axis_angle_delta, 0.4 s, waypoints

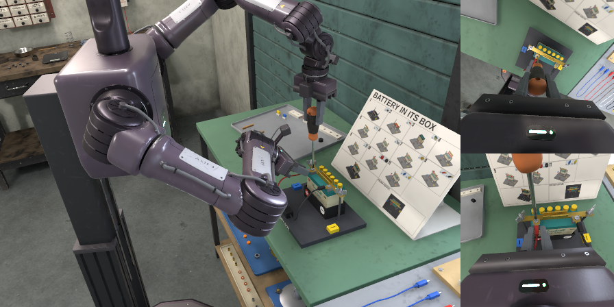R 506 76 136, 76 21 -62, 27 -96 0, 13. L 535 83 302, 0 0 -100, 60 -80 0, 31. Base. Camera 278 -887 814, 1 85 -52, 99 -7 -8

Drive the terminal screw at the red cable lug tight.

right position: 0.0 0.0 0.0
left position: 0.4 -0.2 0.0; rotation: 0.01 -0.01 1.00 49.5; gripper: 2.2
base: 0.0 0.0 0.0
